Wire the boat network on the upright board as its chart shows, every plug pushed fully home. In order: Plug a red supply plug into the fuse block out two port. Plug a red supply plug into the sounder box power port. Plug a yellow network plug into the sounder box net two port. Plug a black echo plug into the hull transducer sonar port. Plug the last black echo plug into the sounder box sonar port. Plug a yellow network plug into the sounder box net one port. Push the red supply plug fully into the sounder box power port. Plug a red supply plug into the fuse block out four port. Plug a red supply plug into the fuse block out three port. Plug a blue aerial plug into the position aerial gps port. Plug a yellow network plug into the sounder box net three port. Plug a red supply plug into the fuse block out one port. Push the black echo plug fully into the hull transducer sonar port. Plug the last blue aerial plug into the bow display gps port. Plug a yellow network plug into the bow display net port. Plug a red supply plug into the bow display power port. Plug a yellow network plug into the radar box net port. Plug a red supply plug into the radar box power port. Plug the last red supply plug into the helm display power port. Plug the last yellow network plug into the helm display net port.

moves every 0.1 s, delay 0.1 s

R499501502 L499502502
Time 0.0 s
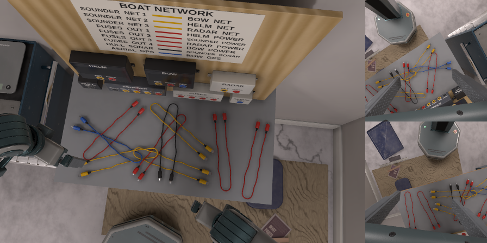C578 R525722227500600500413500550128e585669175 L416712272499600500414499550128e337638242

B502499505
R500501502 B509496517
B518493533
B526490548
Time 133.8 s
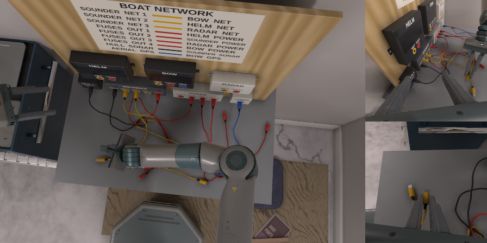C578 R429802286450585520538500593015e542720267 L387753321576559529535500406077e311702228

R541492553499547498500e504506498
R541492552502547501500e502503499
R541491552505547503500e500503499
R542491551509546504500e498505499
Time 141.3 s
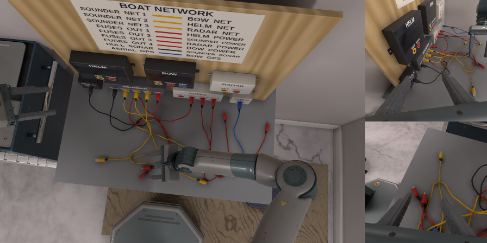C578 R467803268441581497493500600075e579709256 L387753321576559529535500406077e311702228

R500507503500500500460
R497513503500499500460
R496521502500499500460
R496527503500499500473
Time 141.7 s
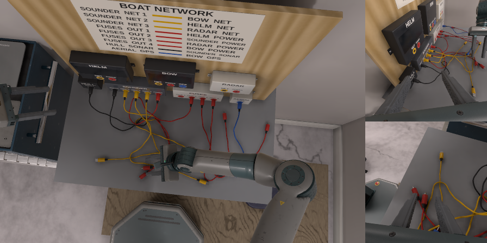C578 R466805267441581496493499600034e578710256 L387753321576559529535500406077e311702228

R498529503
R500527503
R502521503
R503515503
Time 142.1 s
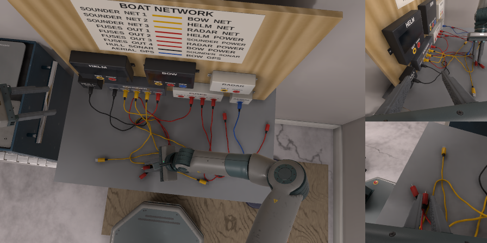C578 R465813267441581496492499600018e575716256 L387753321576559529535500406077e311702228

R503510503
hold
hold
R502504503499500499482
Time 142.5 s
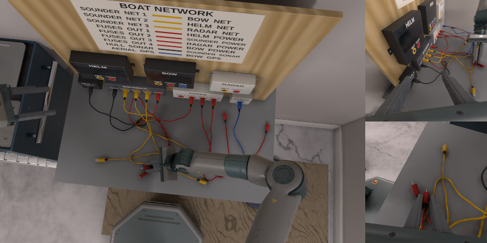C578 R465815267441581496492499600018e575718256 L387753321576559529535500406077e311702228

hold
hold
hold
R502503503500500500500
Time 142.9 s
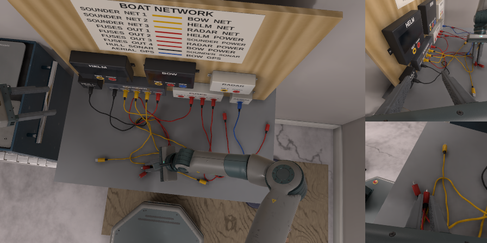C578 R465815267441581496493500600015e574718256 L387753321576559529535500406077e311702228

R502500503
R502494503
R502487503
R503482503e507481500
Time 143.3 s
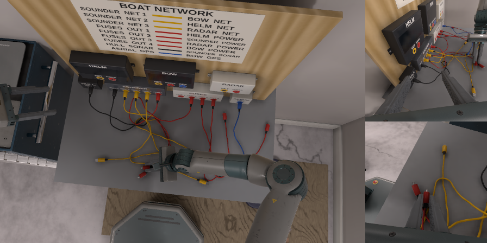C578 R465814267441581496493499600015e575718256 L387753321576559529535500406077e311702228

R502483503
R502487502
R502493502
hold
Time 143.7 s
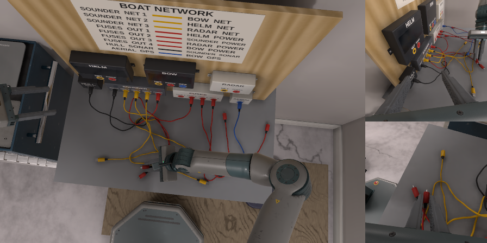C578 R465808267442581496493499600015e576713257 L387753321576559529535500406077e311702228

hold
hold
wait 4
R502501503
hold
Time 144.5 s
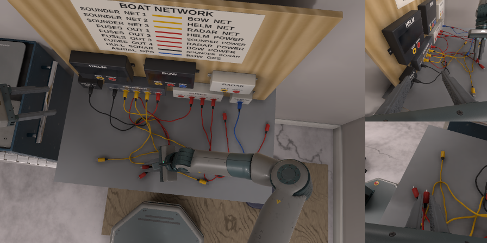C578 R465808267441581496493499600015e576712256 L387753321576559529535500406077e311702228

hold
R505500509499504498500
R509497516499510496500
R515493528499520493500
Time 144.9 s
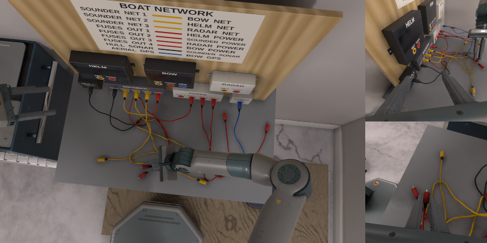C578 R466807269443582498496500600015e576712257 L387753321576559529535500406077e311702228

R520489539499530490500e508489497
R524488548498537489500
R527488552497542489500
R528489551497544491500
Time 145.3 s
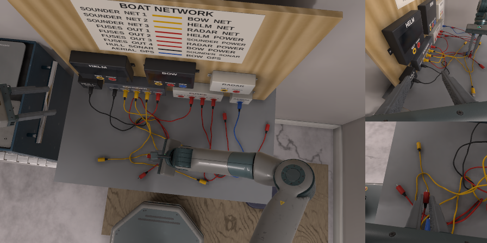C578 R471803279452587512526500597015e577709256 L387753321576559529535500406077e311702228

R528490550497545494500e502504498
R528491549498546497500e502505498
R527491548500546499500e500506499
R527490548503546501500e499509499
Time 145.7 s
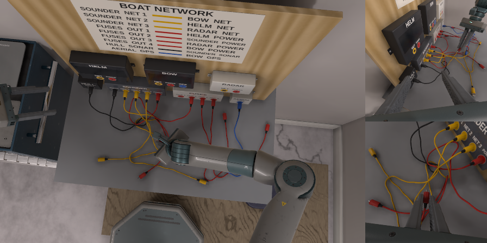C578 R480800295469590529569501572015e577711256 L387753321576559529535500406077e311702228

R527489548505545502500e498511499
R529489549508545503500e498512499
R531489549511543503500e493512501
R531492547513540503500e492514501
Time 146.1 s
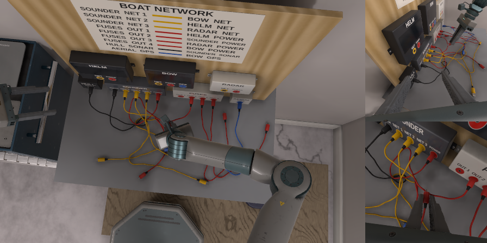C578 R490795312488587548597500525015e575716256 L387753321576559529535500406077e311702228

R530496545514535501500e489512503
R523504539511526501500
R517512533507517500500
R509515524504509500500
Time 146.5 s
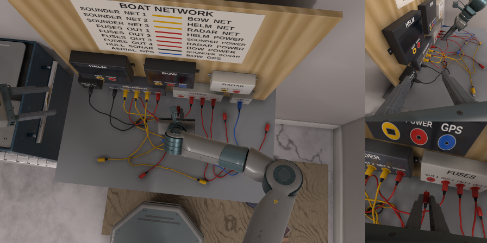C578 R497794324504581559600500494015e572720257 L387753321576559529535500406077e311702228

R505514517
hold
hold
hold
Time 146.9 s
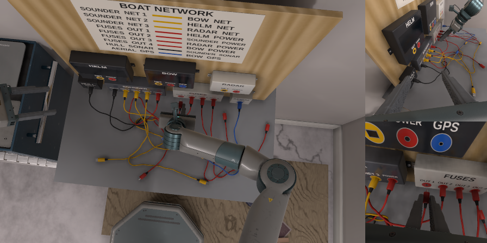C578 R499797329507579561599500488015e569723258 L387753321576559529535500406077e311702228

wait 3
R501503502
hold
R500503502
R500503502
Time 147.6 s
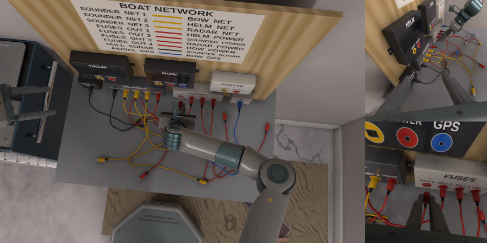C578 R499797329507579561599500488015e569723258 L387753321576559529535500406077e311702228

hold
hold
R501502504
R501501507499499500500
R501500511
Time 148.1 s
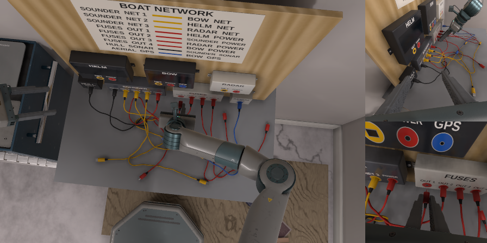C578 R499798329507579561599500488015e568724258 L387753321576559529535500406077e311702228

R501500514
R502501516
R502501516
R502501515
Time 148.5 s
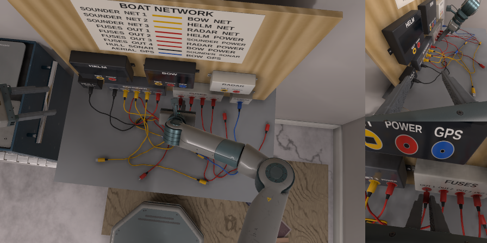C578 R499797332506580560599500489015e567723258 L387753321576559529535500406077e311702228

R502502514
hold
R503502512
hold
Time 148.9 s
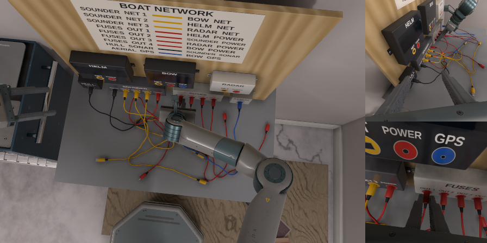C578 R499797334506580559599500489015e566723259 L387753321576559529535500406077e311702228

hold
R502502504
R502502501501499499500
R501502500
hold
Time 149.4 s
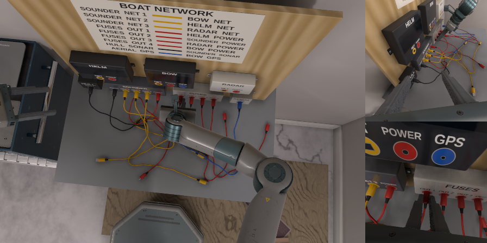C578 R499797334506580559599500490015e567723259 L387753321576559529535500406077e311702228

hold
R501502501500500500500
hold
hold
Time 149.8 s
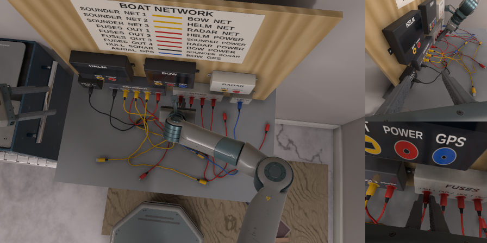C578 R499797334506580560600500490015e567723259 L387753321576559529535500406077e310702228

R501502501500500500514
hold
hold
hold
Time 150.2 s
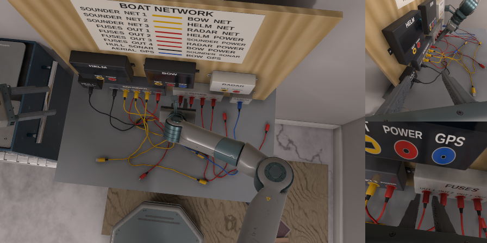C578 R499797334506580560600500490029e567723259 L387753321576559529535500406077e310702228

R500499499e508490499 L501503503499498501496
R500493495 L502507505499495503500
R502484488 L504513508496489508489
R505475478499498500500 L507520511494482512500
R512470472499495501507 L509524514491476515481
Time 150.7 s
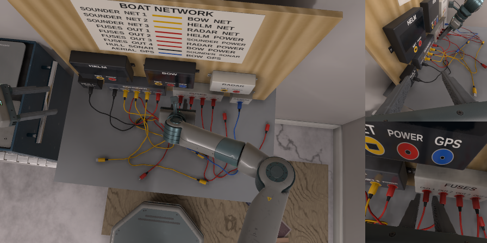C578 R499795332506580560600499490029e568721259 L387755322572562531540500408077e310701228

R523470471498490500500 L511526514491473514500
R533474473497486500506e557468472 L512526514491472513490
R541479475497483500500e561467465 L514527512492471510500
R546481478497482500500 L516527512493471508500
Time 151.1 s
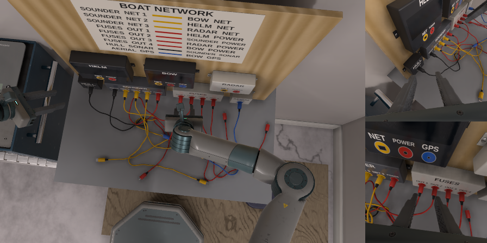C578 R504785323501581559600500499043e580714254 L391763325552575541563499422048e313697233

R550482479498481500506 L518529511494470506491e511511514
R555481477498479500500 L521533514496467504500e515526519
R559479474499476501506 L523538518498464502492e521534524
R562476472501474501500 L525540524501463500500
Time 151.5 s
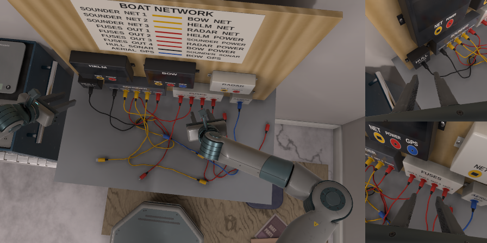C578 R520778315490582557598499519049e599706241 L396772328531582548584499446039e319700241

R564475471503474502507 L525538527502466500500
R561476472505475503500e554476412 L520531523503474500500
R556477474506477504500e544477415 L513522517502482500500e513513511
R550479475506478505507e536483420 L506515512502489500500e506508504
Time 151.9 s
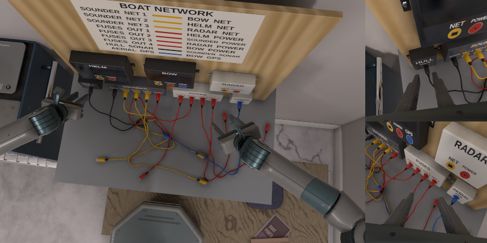C578 R540770306473580553589499546062e617697218 L404784335512582557598500480031e331711253

R545480477507479506500e529492423 L502511508501495500497
R543481479508480507500e524503427 L501510507500498500497
R541482479508481508506e520511430 L500510508e494499495
R541482478509481510500e516515434 L501514511e497502497
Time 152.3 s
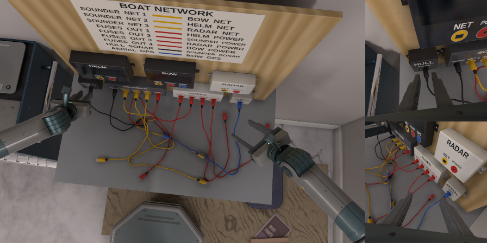C578 R556762297454573550574500567075e627696193 L405787338506581559599500489028e335715256

R540480477509481511500e512514439 L501518513e495500496
R535481480509483510500e509509448 L501522516e501507499
R526484484508487509500 L501524517e501507499
R516490491505491506500 L501522515
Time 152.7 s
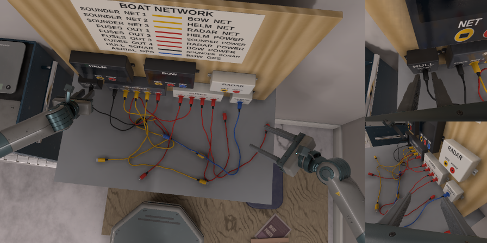C578 R569756289437563546559501580075e630700181 L406792342506581559599500489028e338717258

L500517512
R502499500501498501500 L499511508
L499507505500500500472
hold
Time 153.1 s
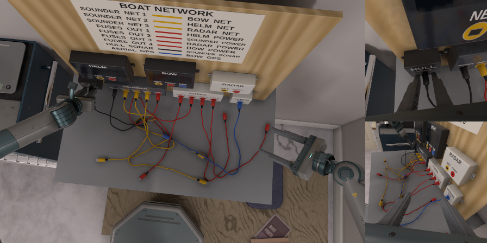C578 R572754287432558544555500584075e630701180 L406797345506581558599500489028e340719259

hold
hold
hold
hold
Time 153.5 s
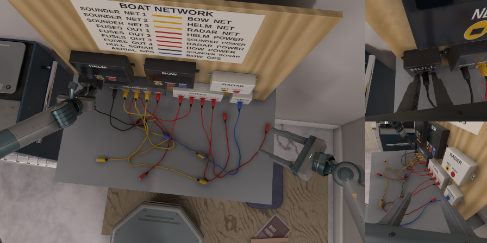C578 R572754287432558544555500584075e630701180 L406797345506581559599500489028e340720259

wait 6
L500503502
hold
hold
L500503505
L500502507499502500500
L500501508
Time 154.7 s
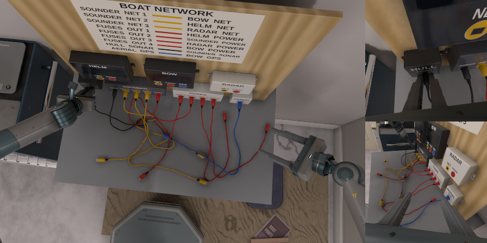C578 R572754287432559544555500584075e630701180 L406797345506581559599500490015e341720259

L500501510499502500500
hold
hold
hold
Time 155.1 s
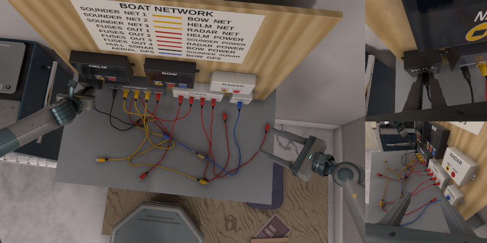C578 R572754287432558544555500584075e630701180 L406797345507582556599500488015e341719260

L501501509502501499500
hold
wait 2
L500501505502500500500
L500501501
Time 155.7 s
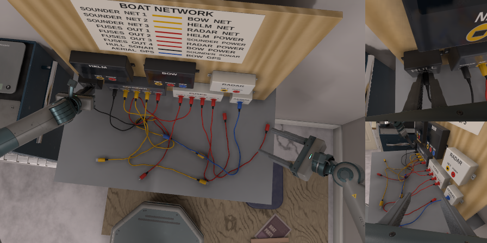C578 R572754287432559544555500584075e630701180 L406797345507583556599500488015e341719260

hold
L500501501
hold
hold
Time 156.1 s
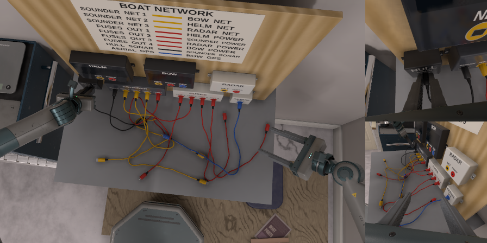C578 R572754287432559544555500584075e630701180 L406797345506582557599500488015e341719260

hold
hold
L500501501500500499514
hold
hold
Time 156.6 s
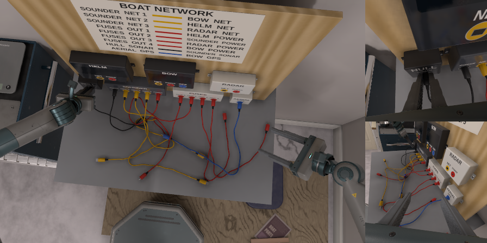C578 R572754287432559544555500584075e630701180 L406797345507582557599500488023e340719260

L499503502500500500500
R496504503 L499501500
R488508504499499499500 L498495497
R474515505498499497500 L497485489500501500500
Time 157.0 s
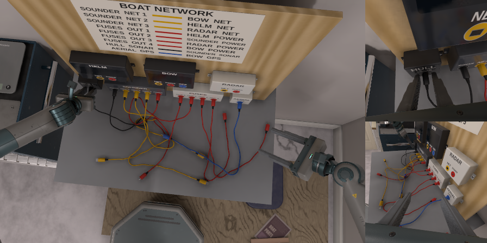C578 R572754287432558545555500584075e630701180 L406796345507582557599500488029e340719259

R457523507496498495500 L494472481499503500503
R443530508496497493500 L489462473499510500510e460469471
R434534510495496492500 L482455469498519500500e451460461
R432535510495496492500 L476455469498527500510
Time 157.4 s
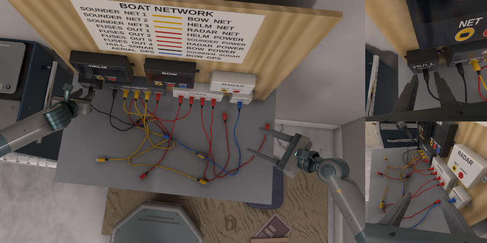C578 R560760288434563541553500585075e629702186 L405788339509582557599500485039e335715256

R433534510496497492500e489501538 L474458473498532500500e448459447
R436533510496497493500e487499539 L474462479500535499510e455461449
R440531510497497494500 L477466485502535498500e461466452
R444531510497497494500 L479469490505533496508
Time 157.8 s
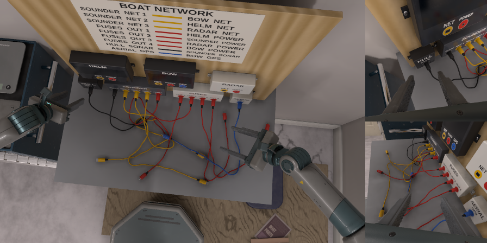C578 R539771291438570535550500587075e624705202 L397774330525582551589500455059e321703244

R446529510497497495500 L483472493506532493500
R446529510497497495500 L485473493508530490500
R445529510497498495500e474503541 L487473493509529488507e476508459
R441532510497497494500e468505545 L488474490510529485500e479515462
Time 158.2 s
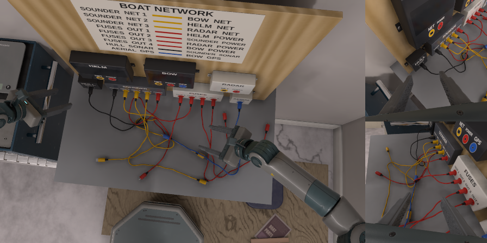C578 R520780294441575531547500588075e616707219 L391764326547578542568499426067e314698234

R437533511497497494500e461508548 L489474489510528484500e482516466
R436535512497497494500e457512548 L492479491509522485500
R440533512498497494500 L495484494507516488500
R453526510 L498491498
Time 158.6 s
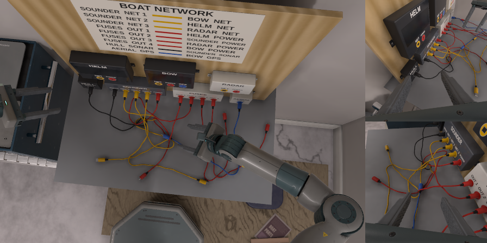C578 R500790296445580526544501590075e602711236 L388756322569564532543499410074e311704228

R468518506499498497500 L500496500502504497503
R484510504
hold
hold
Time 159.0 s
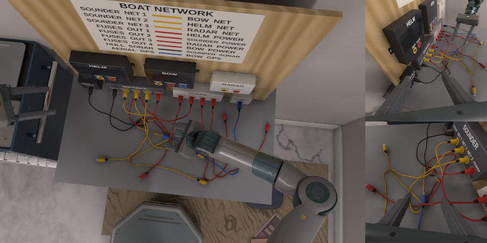C578 R487796299448582524542500591075e591715245 L387754321575559529536500407077e310706227

hold
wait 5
L501501502
R503502502 L501500502
hold
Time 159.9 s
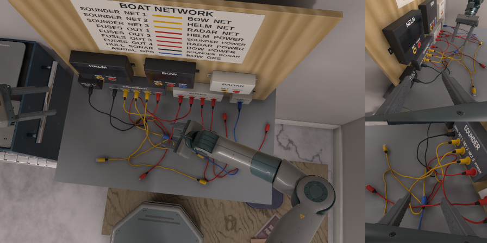C578 R486796299448582524541500591075e591716246 L387754321575559529536500407077e310706227

hold
L501501501
hold
hold
R499505503500500500470
